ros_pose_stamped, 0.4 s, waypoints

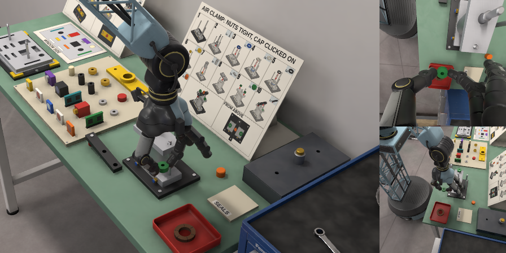R 558 -311 149, 1 0 -100, 100 4 1, 22, tips 0 -25 175, 30 101 174, 0 20 177, -30 104 173. Base. Camera -7 -1116 981, 50 63 -60, 80 -60 4
pose: {position: {x: 0.5584, y: -0.3109, z: 0.1485}, orientation: {x: 0.693, y: 0.721, z: 0.001, w: 0.004}}
gripper: {position: 0.0217}
thumb: {thumb_x: 0.0000, thumb_y: -0.0245, thumb_z: 0.1751}
index: {index_x: 0.0303, index_y: 0.1009, index_z: 0.1739}
middle: {middle_x: 0.0000, middle_y: 0.0204, middle_z: 0.1774}
ring: {ring_x: -0.0303, ring_y: 0.1035, ring_z: 0.1727}
base: {forward: 0.0000, left: 0.0000, turn_left: 0.000}

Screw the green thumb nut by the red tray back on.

pose: {position: {x: 0.5923, y: -0.2778, z: 0.2313}, orientation: {x: 0.416, y: 0.909, z: 0.002, w: 0.000}}
gripper: {position: 0.0073}
thumb: {thumb_x: 0.0000, thumb_y: -0.0140, thumb_z: 0.1714}
index: {index_x: 0.0303, index_y: 0.0969, index_z: 0.1753}
middle: {middle_x: 0.0000, middle_y: 0.0052, middle_z: 0.1713}
ring: {ring_x: -0.0303, ring_y: 0.1020, ring_z: 0.1734}
base: {forward: -0.0001, left: -0.0001, turn_left: 0.000}
